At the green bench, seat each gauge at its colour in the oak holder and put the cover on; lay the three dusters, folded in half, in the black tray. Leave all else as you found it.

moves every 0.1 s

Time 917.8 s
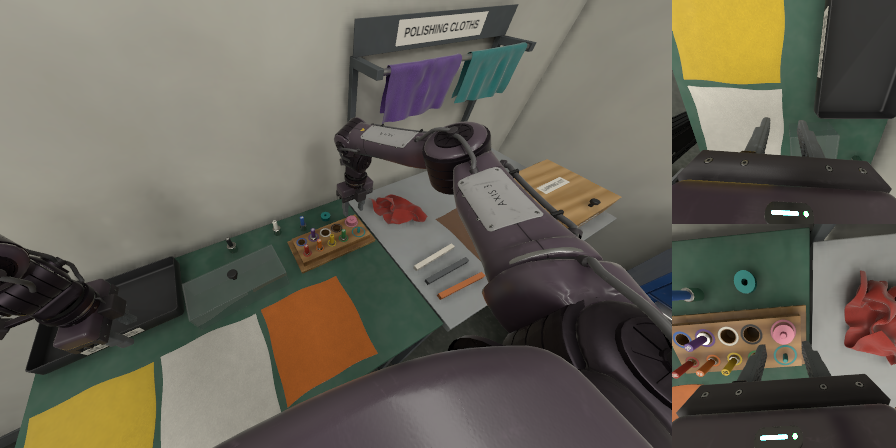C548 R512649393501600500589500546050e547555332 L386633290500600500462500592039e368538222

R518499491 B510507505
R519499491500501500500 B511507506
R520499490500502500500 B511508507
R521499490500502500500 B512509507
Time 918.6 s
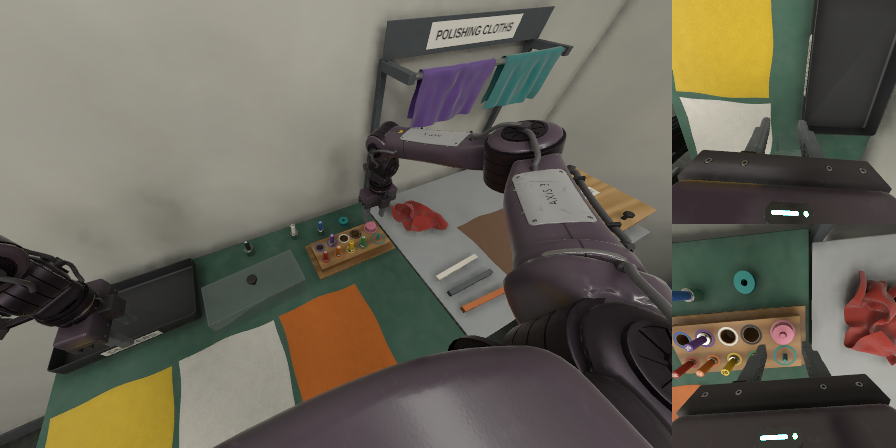C548 R530649385500600500591500542050e569552328 L386633290500600500462500592039e368538222

R522500488500501500500e518497494 B513509507
R521499489500501500500e516502493 B513508507
R520499489500502500500e514501494 B512508507
R519500490 B511508507
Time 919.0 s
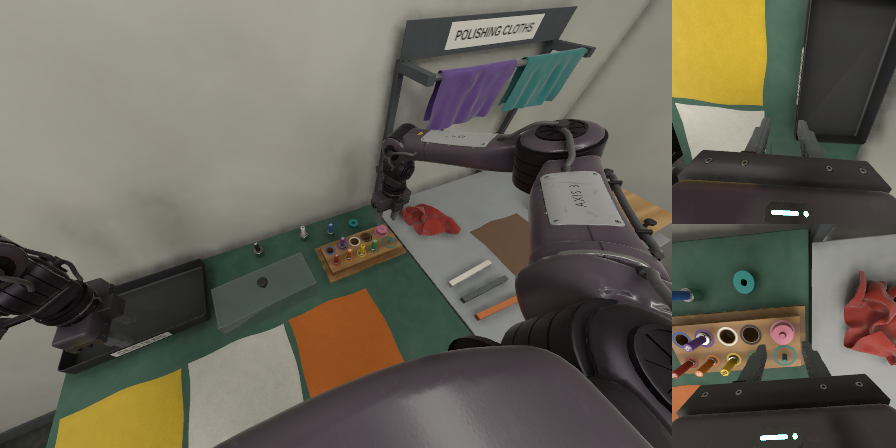C549 R539649381500600500592500540050e579551324 L386633290500600500462501592039e368538222

R518499491500501500500 B510507506
R517500490 B509506505
R514498492500501500500 B509506505
R512499493 B508505504
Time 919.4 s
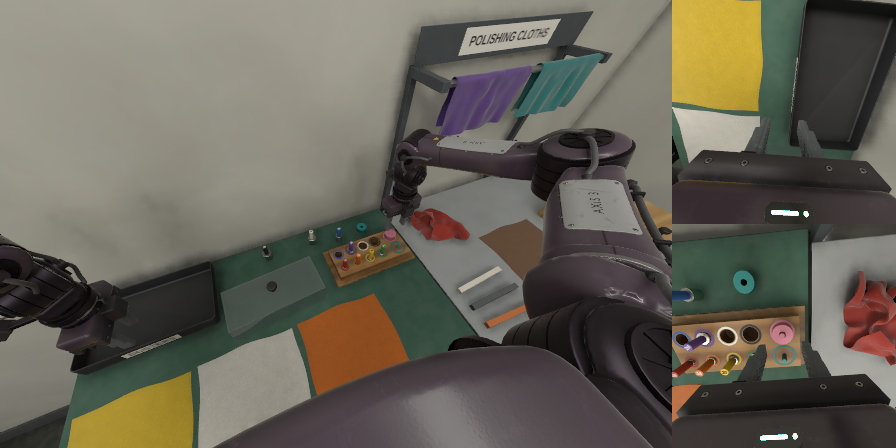C548 R546650378500600500592500539050e585552321 L386634290500600500462500592039e368538223

R509500494500501500500 B506504503
R508500495 B504503502
R506499496 B503502502
R503499497
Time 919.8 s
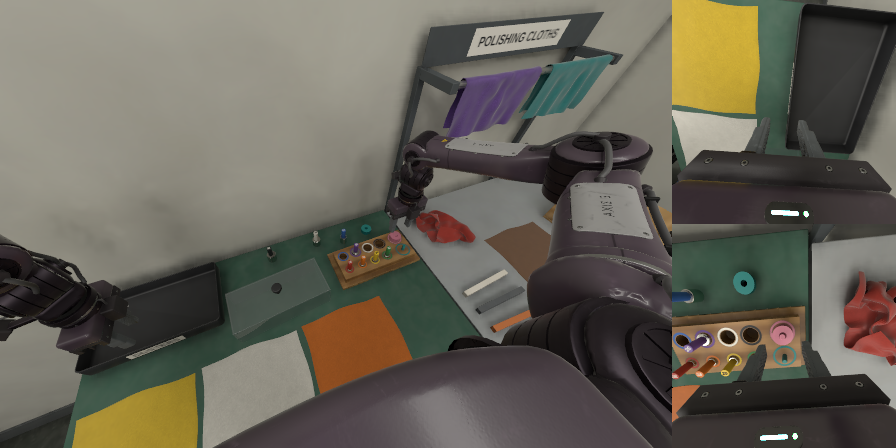C548 R549650376500600500593500538050e588552318 L386634290500600500462500592039e368538223

hold
R501499499
hold
hold
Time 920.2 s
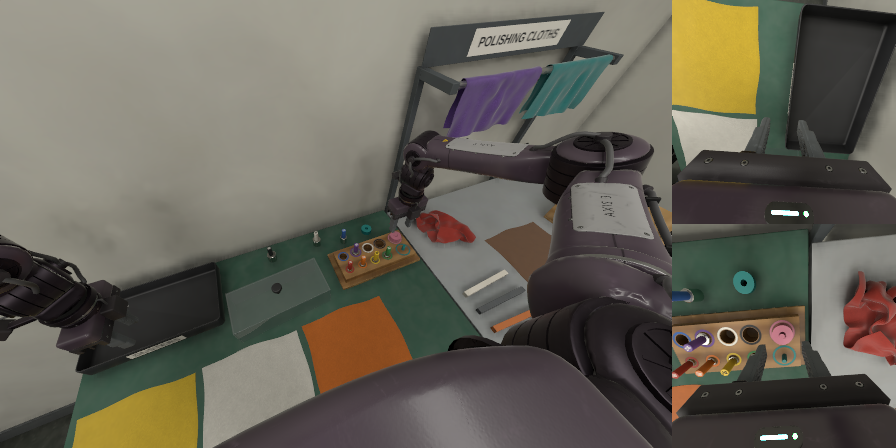C548 R550650376500600500592500538050e588552319 L386634290500600500462500592039e368538223

hold
R495500502e494505504 Le501504502
R489501506501500500500
R483501510502500501500
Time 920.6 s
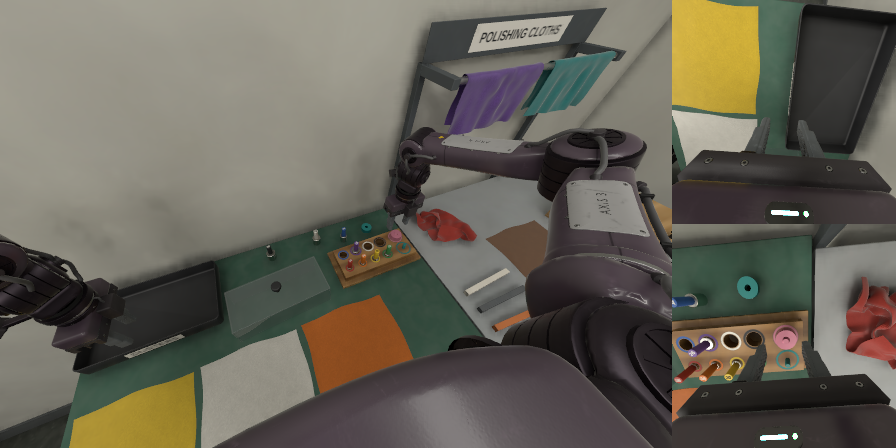C548 R546648378500600501592500538050e586551320 L386632290500600500462500592039e368537222

R477502514504500502500
R471505517505500502500
R467506521506500502503
R467512521506500502500
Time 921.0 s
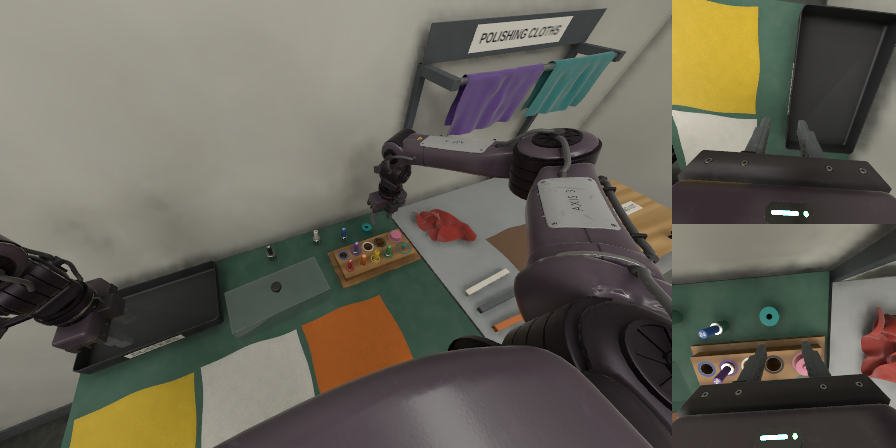C548 R533652387497600508592500538050e578553324 L386632290500600500462500592039e368537222

R471519519505501502500
R479525513504500502500
R489528507
R497526502e483513504
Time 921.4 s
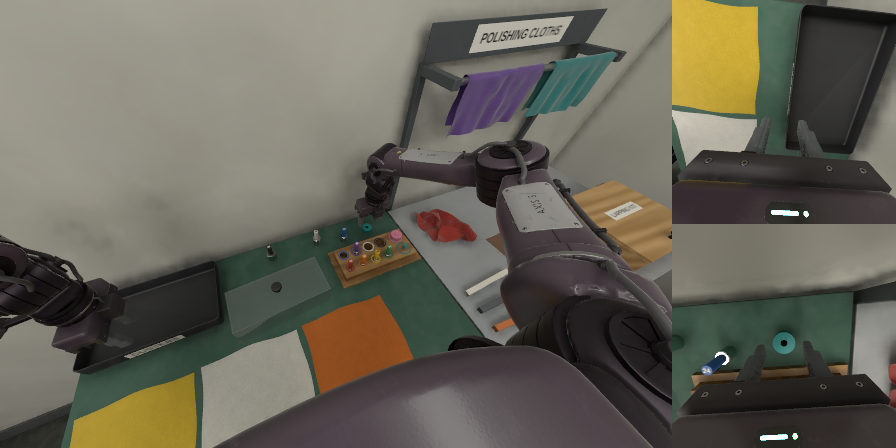C549 R526663392495599512592500538053e568560328 L386632290500600500462500592039e368537222

R499521499
R500515499
R501510499
R501505499
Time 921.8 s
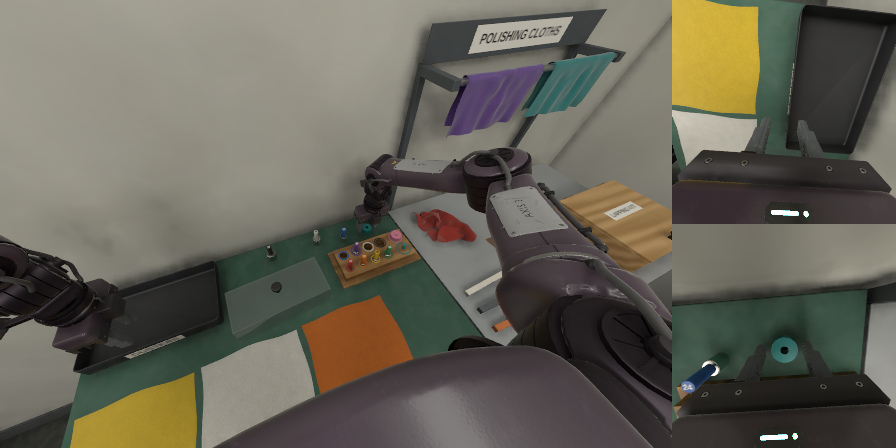C548 R525670392495599513592500538053e565564328 L386632290500600500462500592039e368538222

hold
hold
R501498498500500500460
R501498498500500500460
R500499499500501500460
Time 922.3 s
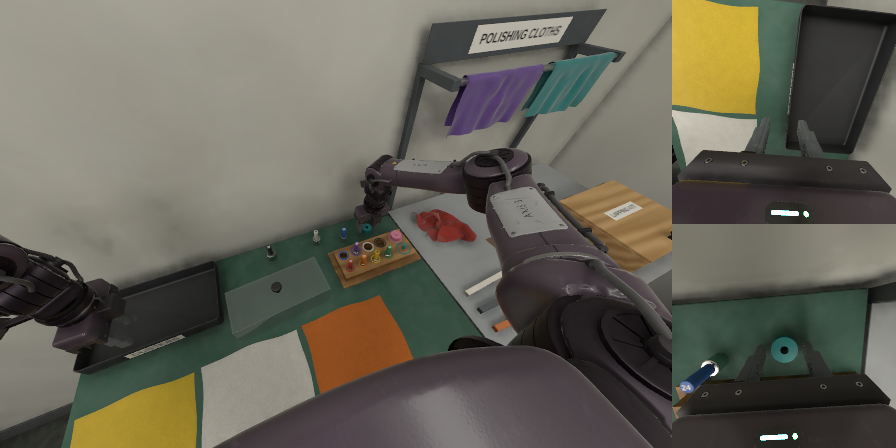C548 R525670392495599513593500538047e565564328 L386632290500600500462500592039e368538222

hold
R501499499500500500460
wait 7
R500499499
R499499500
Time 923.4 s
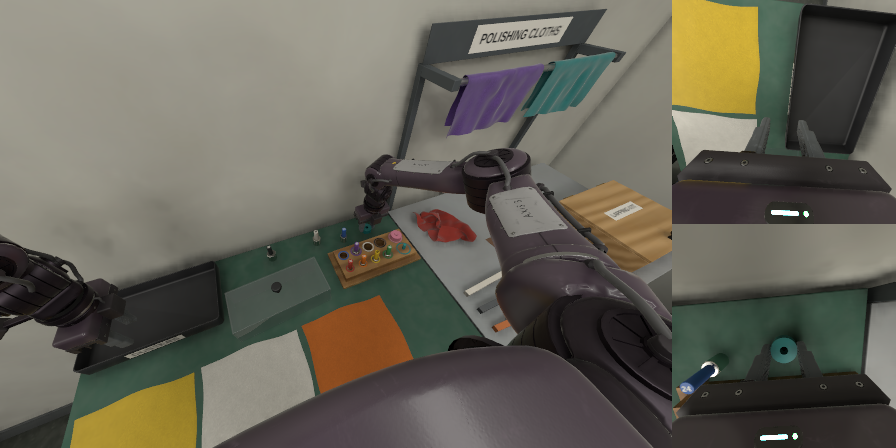C548 R525670392495599512593500537036e565564328 L386632290500600500462500592039e368538222

hold
R500499500
hold
hold
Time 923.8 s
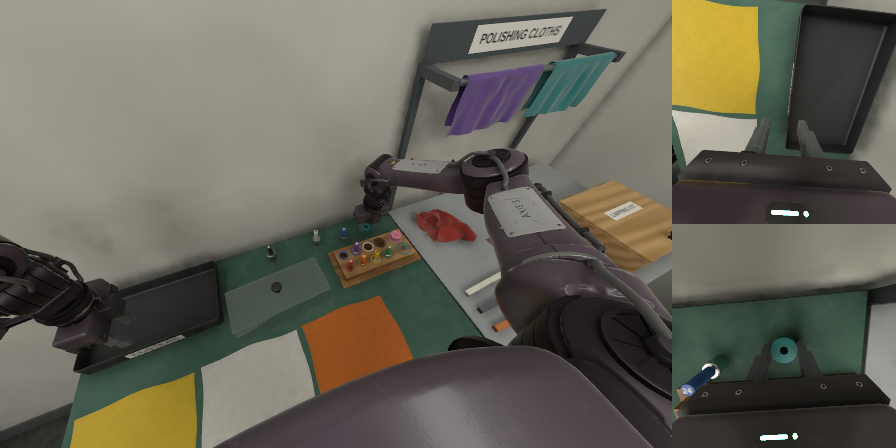C548 R525670393495599512593500538036e564564329 L386632290500600500462500592039e368538222

R500493498
R500486498
R501479499
R502473498
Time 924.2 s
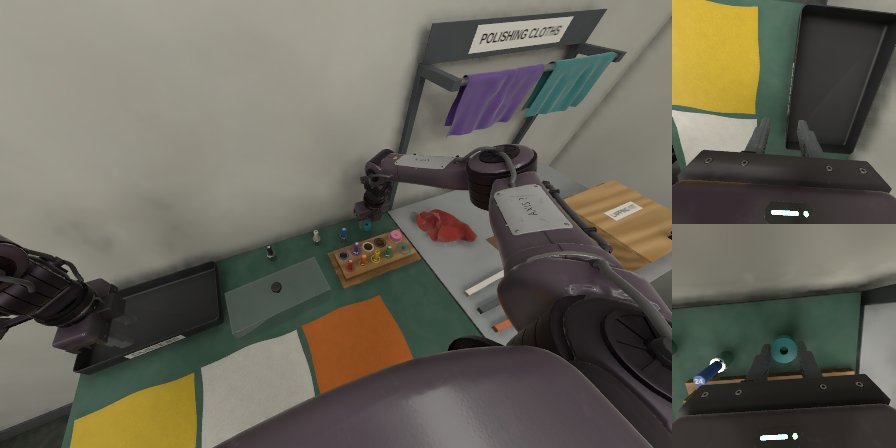C549 R525666392495599513593500538036e566561328 L386632290500600500462500592039e368538222

R502465498
R504462495e510481497
R514469485e521481493
R525479475500500500500
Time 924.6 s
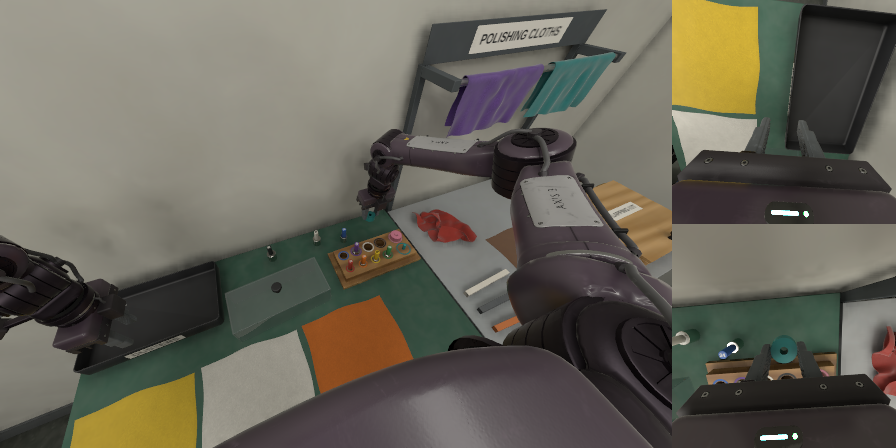C549 R528650390495599513593500538036e574553326 L386633290500600500462500592039e369538222

R532490469
R533496468
R533499468
R531499469
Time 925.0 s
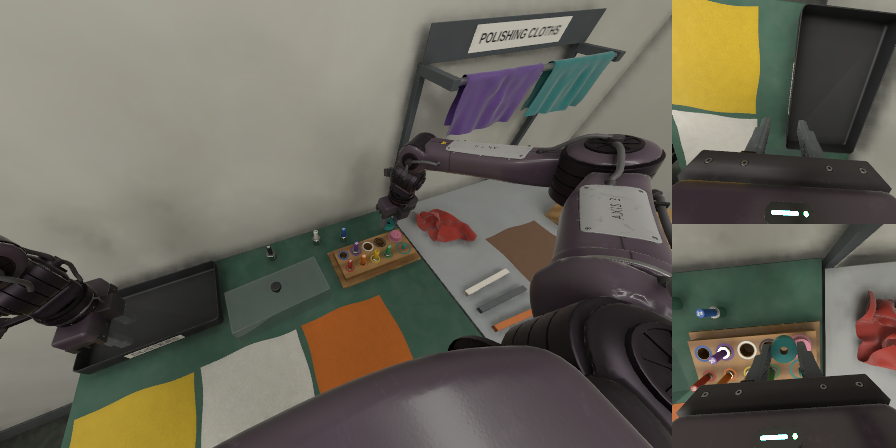C548 R542648376495599513593500538036e592552316 L386632290500600500462500592039e368537222

R528500471
R523502475
R516508483
R510514490
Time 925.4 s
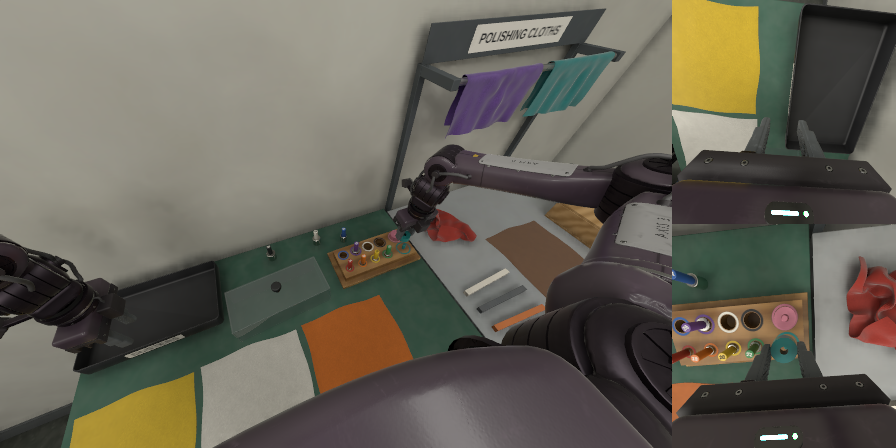C548 R552649366495599513593500538036e602553306 L386632290500600500462500592039e368537223

R505514495
R501511498
R500505499
hold
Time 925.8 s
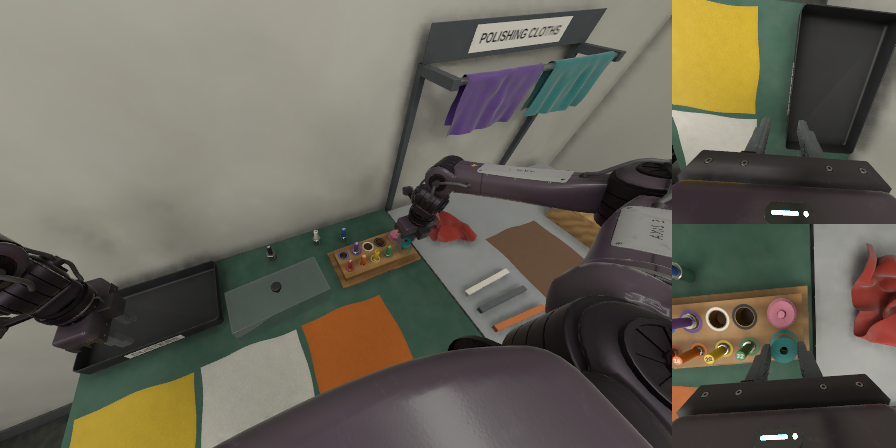C548 R553655365495599513593500538036e602555306 L386632290500600500462500592039e368537223

R500499498
hold
hold
hold
R499499499
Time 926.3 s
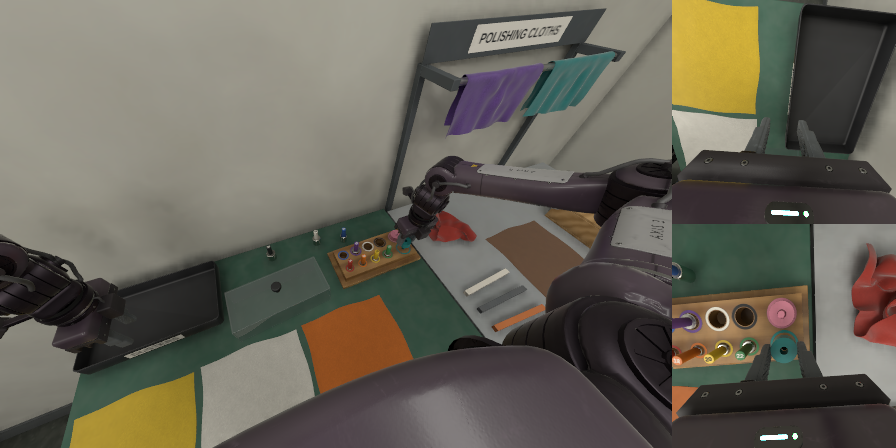C548 R553655365495599513593500538036e602555306 L386632290500600500462500592039e368537223

hold
hold
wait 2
R501500498
hold
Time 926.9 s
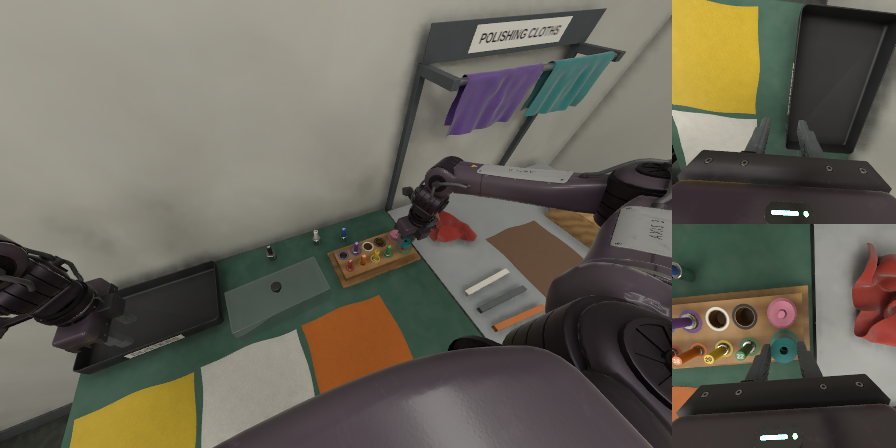C548 R553655365495599513593500538036e602555306 L386632290500600500462500592039e368537223

R501500498
hold
hold
R500499498
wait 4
R501499499
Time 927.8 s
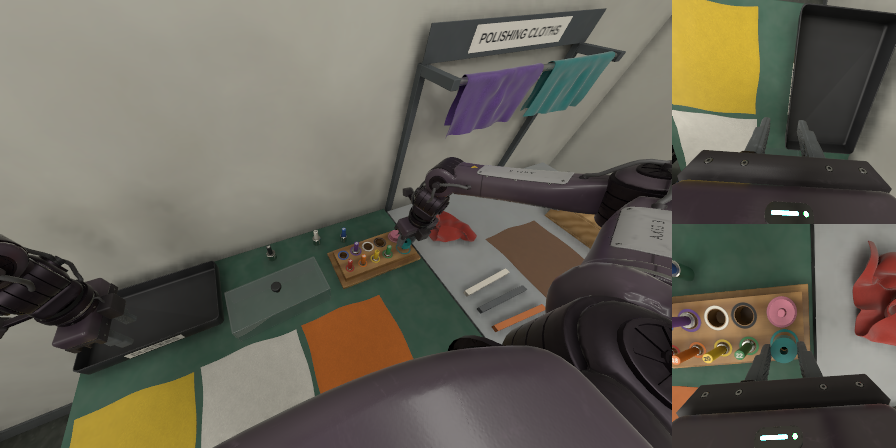C548 R553655365495599513593500538036e602555306 L386632290500600500462500592039e368537223

R501500499
R500501499
R500501499
R500501499e498496504
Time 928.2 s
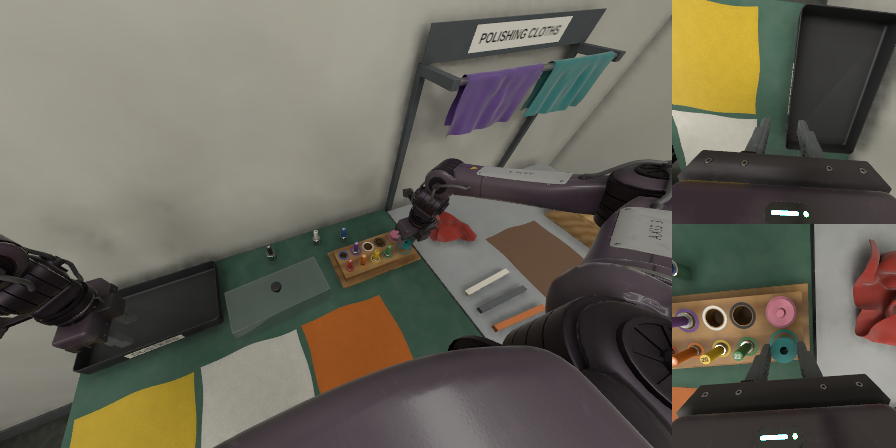C548 R553656365495599513593500538036e602555306 L386632290500600500462500592039e368537223

R500502499
R500502499
R500503499
R500503499
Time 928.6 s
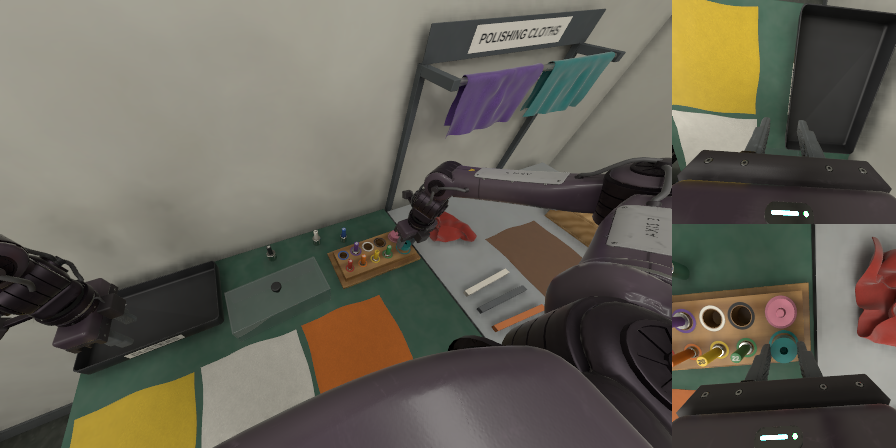C548 R553658365495599513593500538036e601554307 L386632290500600500462500592039e368537223

R500503499
R500502499
R500502499
R500502499
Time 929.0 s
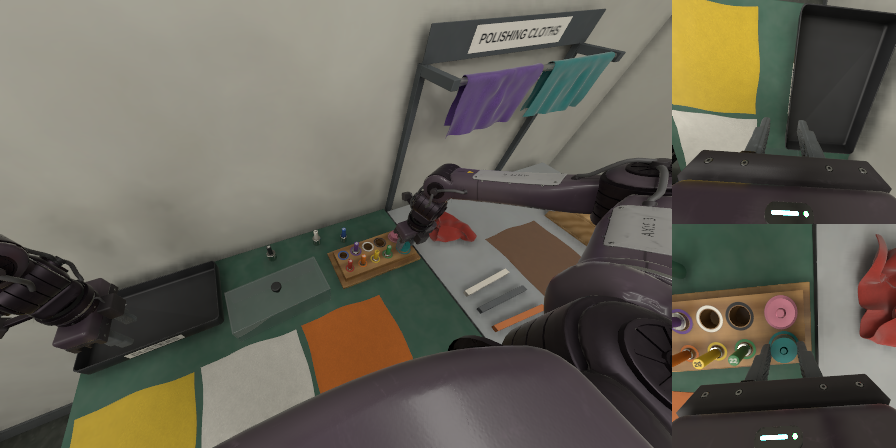C548 R553660365495599513593500538036e601555307 L386632290500600500462500592039e368537223

R500502499
R500503499
R500503499
R500502499
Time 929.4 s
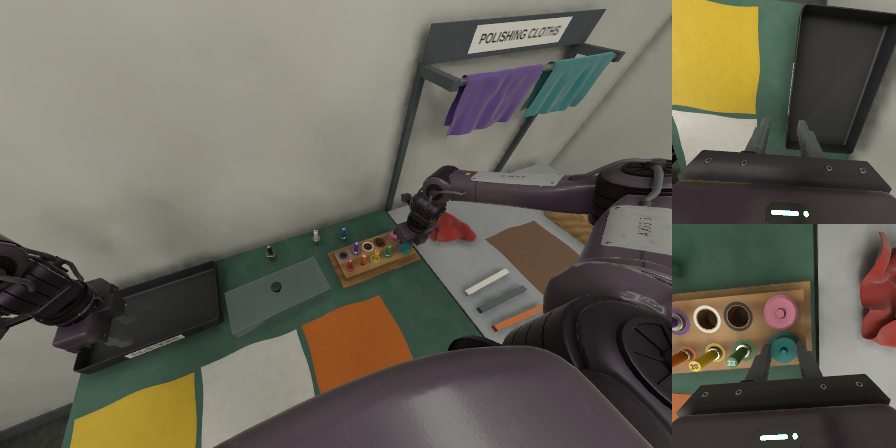C548 R553661365495599513593500538036e601555308 L386632290500600500462500592039e368538223

R500499499
hold
hold
hold
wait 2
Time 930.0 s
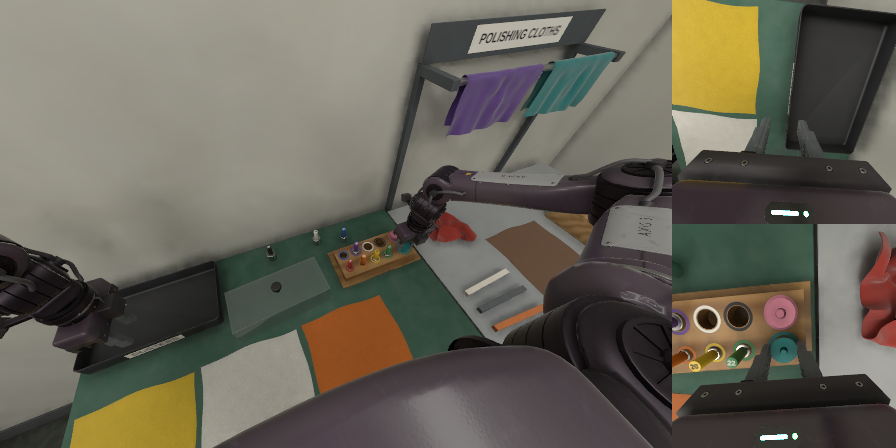C548 R553661365495599513593500538036e601555308 L386632290500600500462500592039e368537223

R500499499500500500512
hold
hold
hold
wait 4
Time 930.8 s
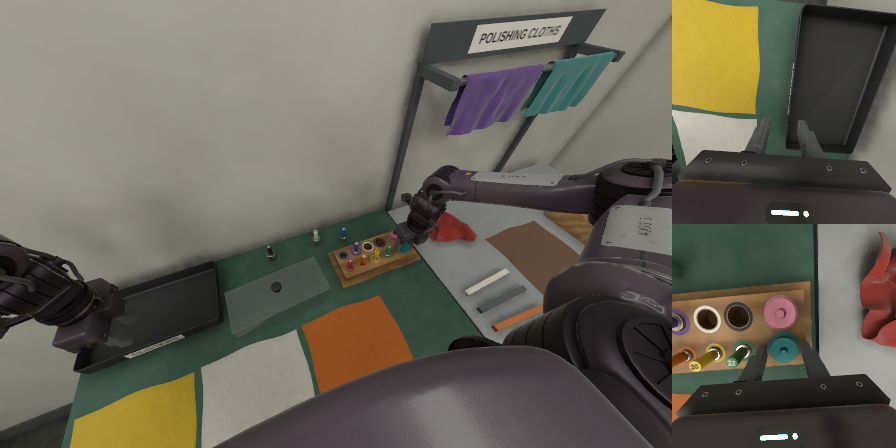C548 R553661365495599513593500538048e601555308 L386632290500600500462500592039e368537223

R500494499
R500487499
R500481499
R499477499
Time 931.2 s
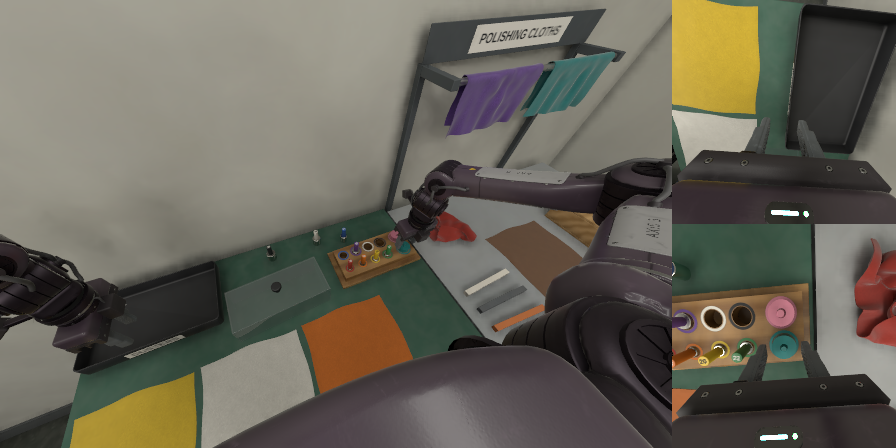C548 R553656365495599513593500538048e602554306 L386632290500600500462500592039e368537223

R492473501
R484474503
R472484508
R462495510500500500493
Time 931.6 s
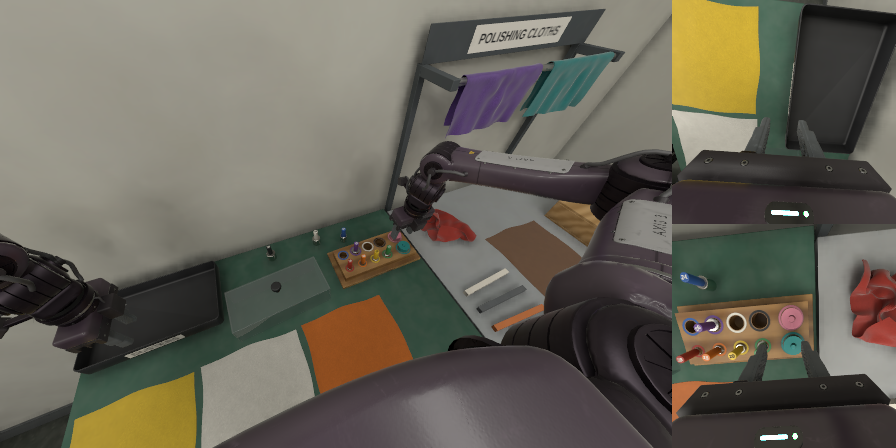C548 R548647366495599513593500537048e599552309 L386632290500600500462500592039e368537223

R458499511
R458499511500500500486e467496526
R459499511e463496525
R459499511501500500495
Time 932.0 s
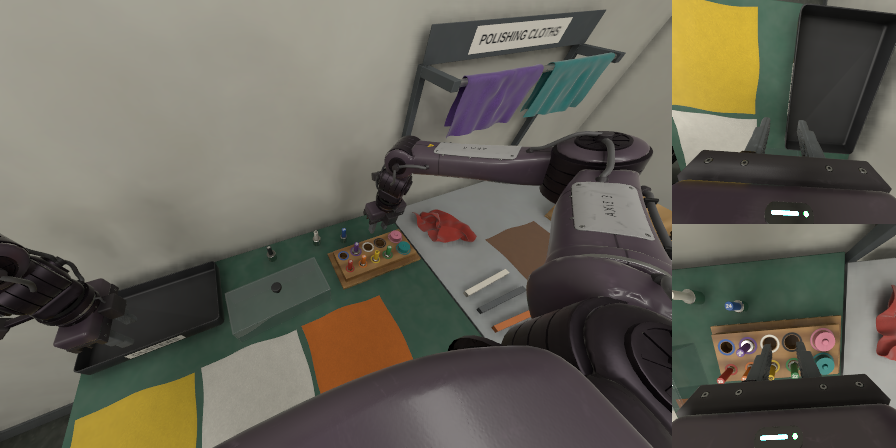C548 R530647372495599513593500538034e585551320 L386633290500600500462500592039e368538223

R459499511
R459499511
R462503510
R467509509
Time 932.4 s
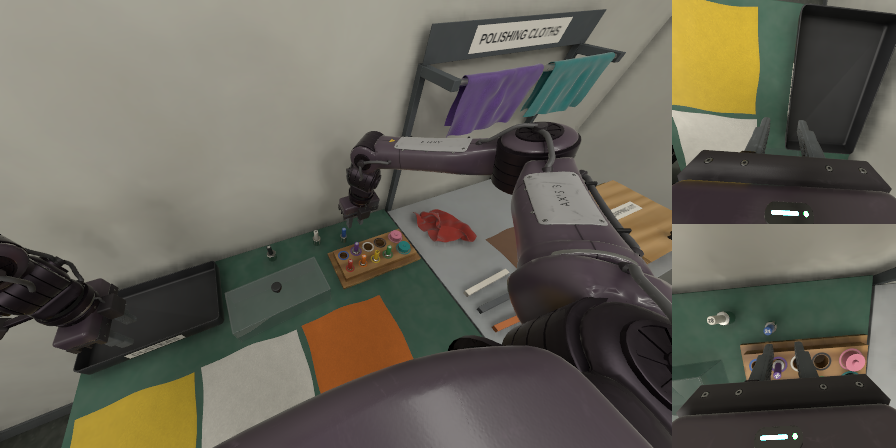C548 R510647378495599513593500538030e570553328 L386633290500600500462500592039e368538223

R478517506
R489523502
R498523500e487510503
R501519499
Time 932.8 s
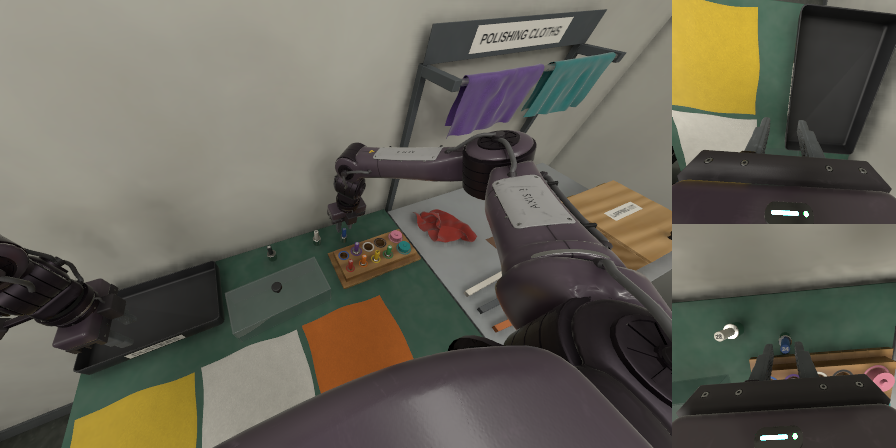C548 R503656380495599513593500538030e561557330 L386633290500600500462500592039e369538222

R501514499
R501509499
R501504500
R501501499
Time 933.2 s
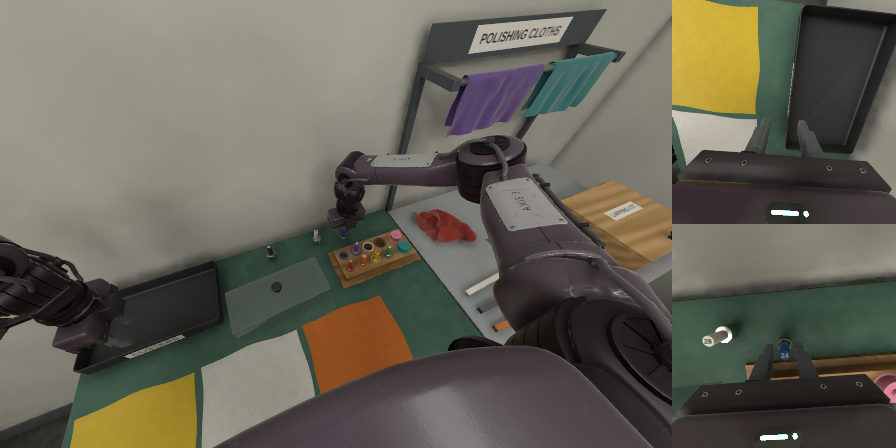C548 R503661380495599513593500538030e560559330 L386632290500600500462500592039e368538222

hold
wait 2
R501499499500500500470
hold
hold
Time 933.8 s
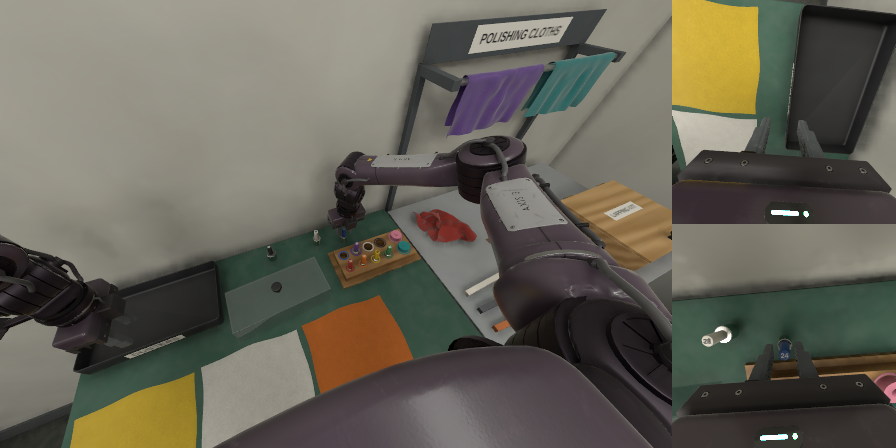C548 R503661380495599513593500538029e560559330 L386632290500600500462500592039e368538222

hold
hold
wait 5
R502499499
hold
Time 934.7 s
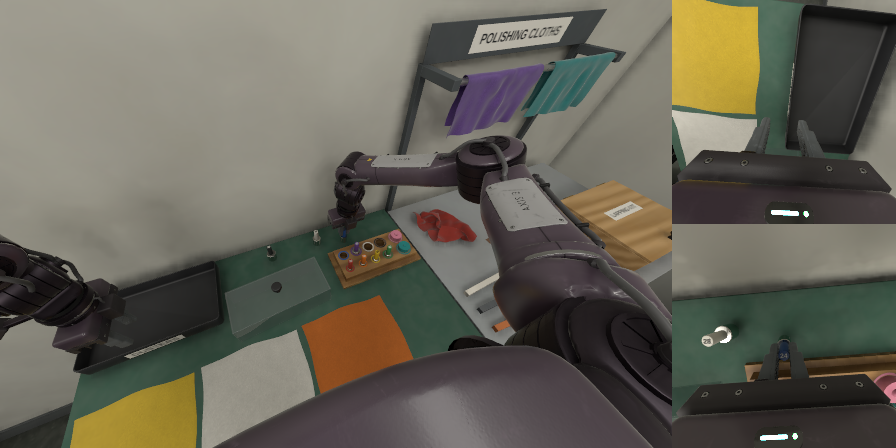C548 R503661380495599513593500538014e560559330 L386632290500600500462500592039e369538222

hold
hold
R501494499
R501487499
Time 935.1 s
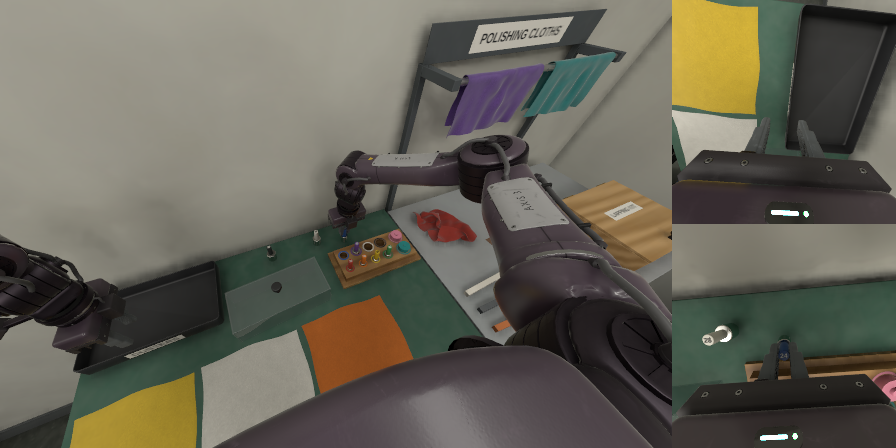C548 R503660380495599513593500538014e561559330 L386632290500600500462500592039e368538222

R501479499
R501474498
R500474492
R500477485
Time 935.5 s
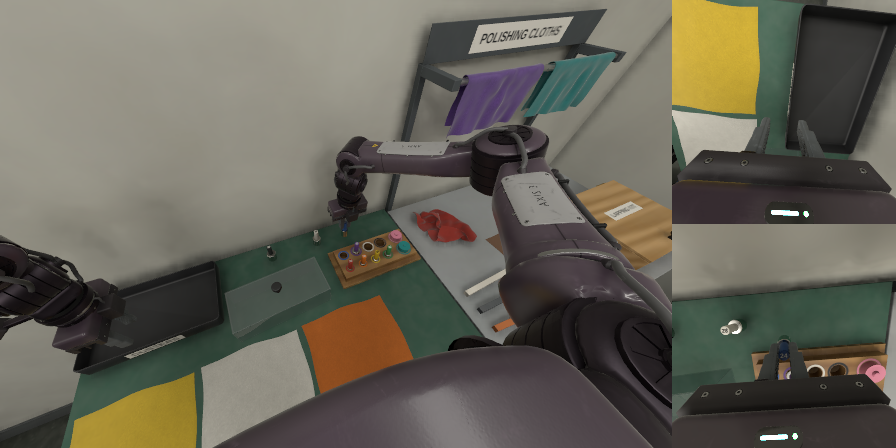C548 R503649378495599513593500538014e564554329 L386632290500600500462500592039e368538222

R500485476e508492498 Le501500505
R500493470e510495497
R499498468e507499498
R499499470
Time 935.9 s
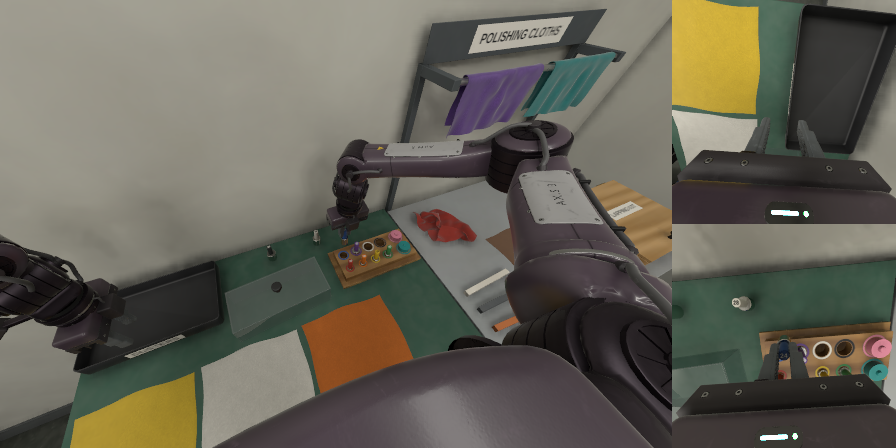C548 R503647365495599513593500538014e569553328 L386633290500600500462500592039e368538222

R500502474
R501506479
R500508487
R500508494
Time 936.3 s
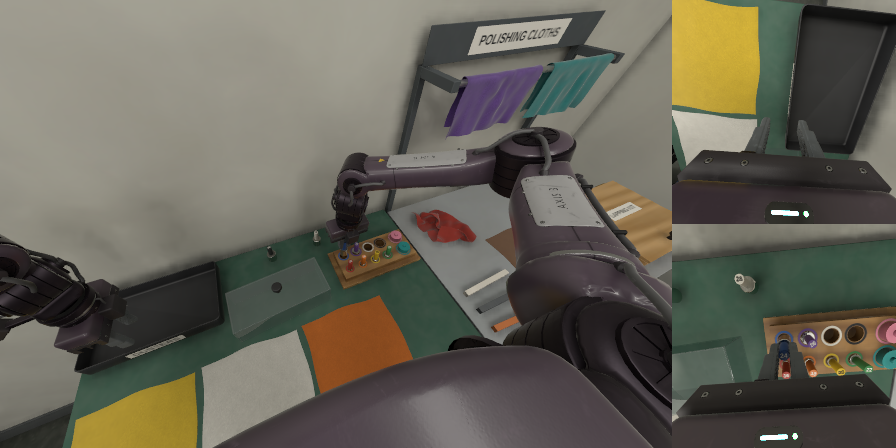C548 R502650358495599513593500538014e571554327 L386633290500600500462500592039e368538223

R501505498
hold
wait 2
R500499499
R500500500
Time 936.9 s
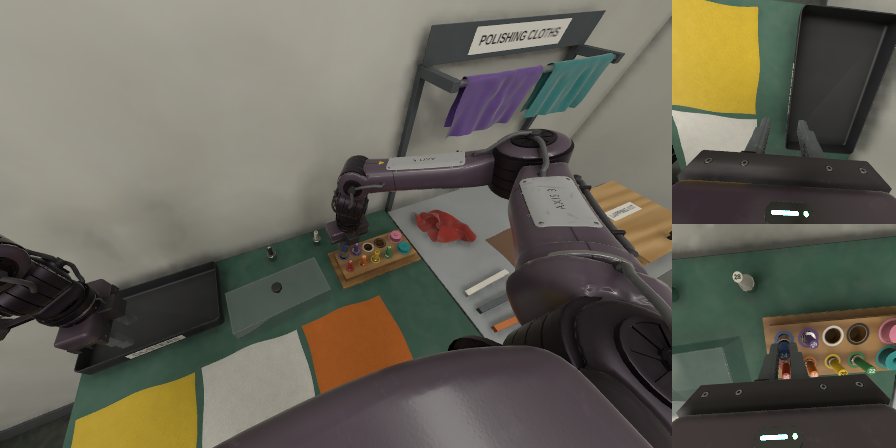C548 R502651358495599513593500538014e571555327 L386633290500600500462500592039e368538223

R500501499
R500502499
R501502499
R501503499
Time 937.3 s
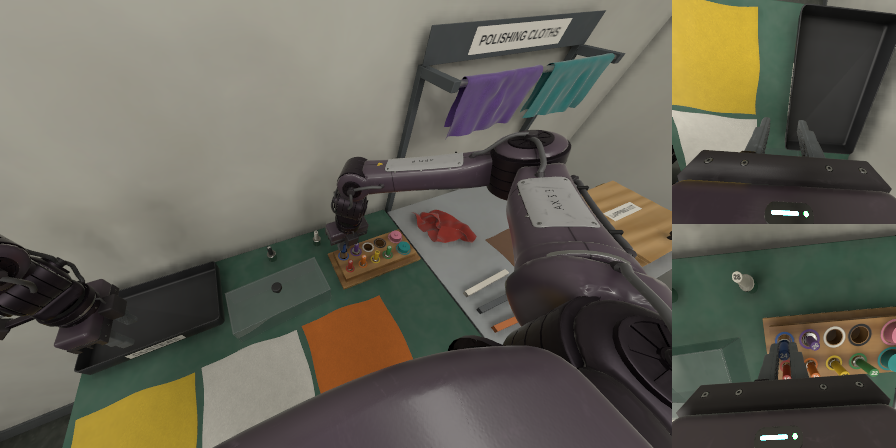C548 R502652358495599513593500538014e571555327 L386633290500600500462500592039e368538223

R501503499
R501503499
R500502499
R500502499
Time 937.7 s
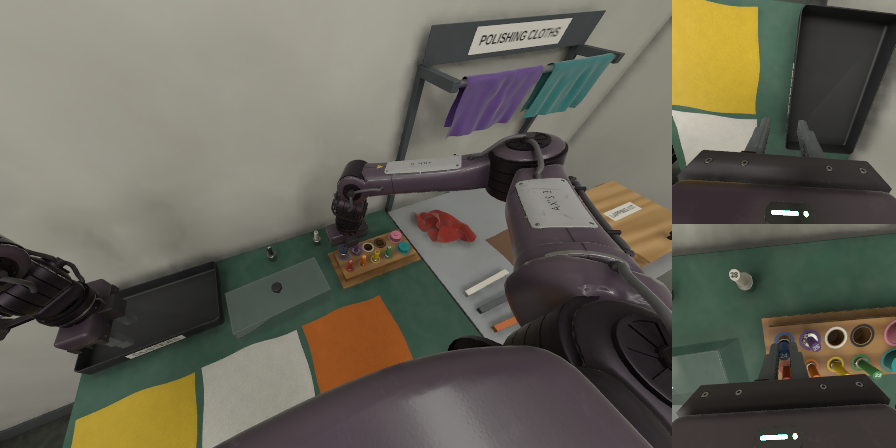C548 R502654358495599513593500538014e571556327 L386633290500600500462500592039e368538223

R501503499
R501503499
R501503499
R501503499
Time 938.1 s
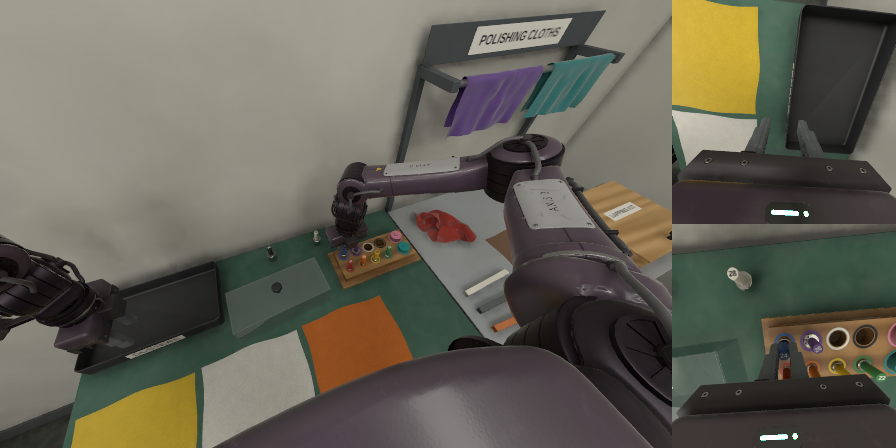C548 R502656358495599513593500538014e570557327 L386633290500600500462500592039e368538223

R501503499
R500503500
R501503500
R501502499
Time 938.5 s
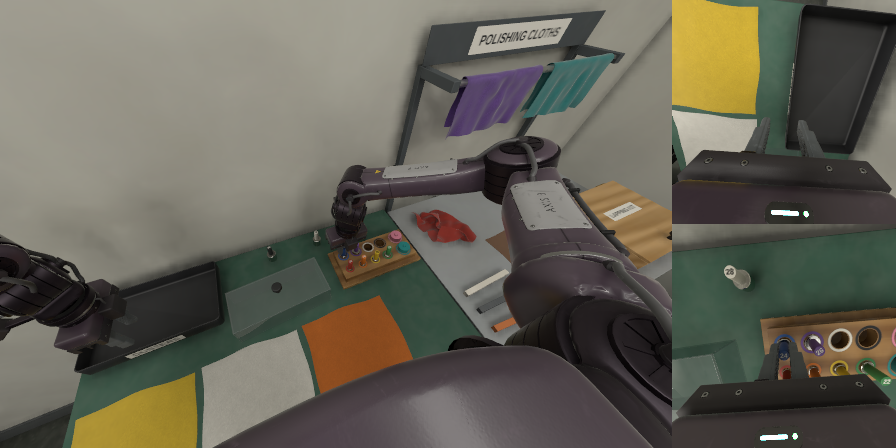C548 R502658358495599513593500538014e570558328 L386633290500600500462500592039e368538223

R501502499
R501503499
R501504499
R501504499
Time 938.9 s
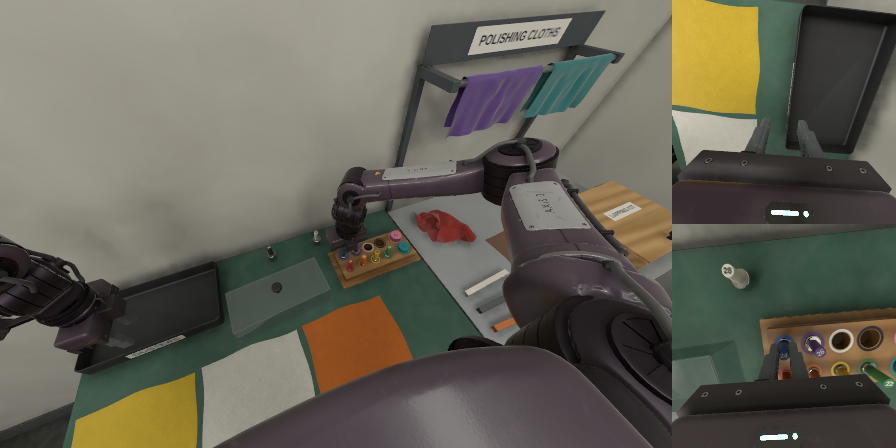C548 R502659358495599513593500538014e570559328 L386633290500600500462500592039e368538223

R501499499
hold
hold
hold
